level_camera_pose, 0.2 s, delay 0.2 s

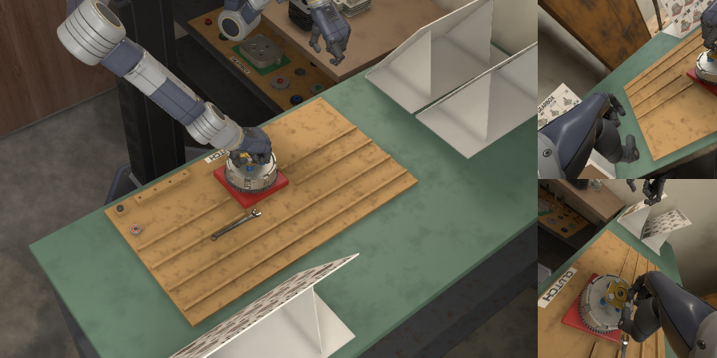R -2 1197 1066, 2 100 2, 84 -3 54, 6, tips 17 32 106, 18 61 108, 6 43 74, -10 40 66, -21 39 60. L 179 1101 1333, 0 100 0, -62 0 79, 24, tips 16 -20 106, 16 -74 108, 6 -44 74, -10 -40 66, -22 -39 59. Base. Camera 1303, 3 76 65, 100 -3 0
R499799516502600502584497554006t500500500i500500500m500500500r500500500l500500500 L545775583500600500438500579024t500500500i500500500m500500500r500500500l500500500 B500500500

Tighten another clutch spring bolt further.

R500800516502600502584497554000t500505500i499496500
